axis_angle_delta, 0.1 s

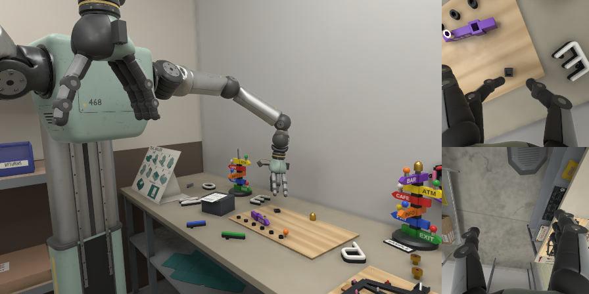R 444 -195 486, 0 0 -100, 0 100 0, 126, tips 0 -75 145, 23 74 147, 0 74 147, -23 74 147. L 255 690 107, -11 -10 -99, -68 74 0, 36, tips 0 28 145, 23 -102 129, 0 -26 146, -23 -102 129. Base. Camera 880 -448 485, -63 77 -13, 78 63 -4

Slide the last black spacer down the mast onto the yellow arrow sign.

right position: 0.0 0.0 0.0; rotation: 0.65 -0.76 0.02 0.1
left position: 1.2 -0.7 -3.6; rotation: 0.09 -0.13 0.99 2.5; gripper: 3.7; thumb: 0.0 0.1 0.0; index: 0.0 0.1 0.0; middle: 0.0 0.0 0.1; ring: 0.0 0.0 0.0
base: 0.0 0.0 0.0
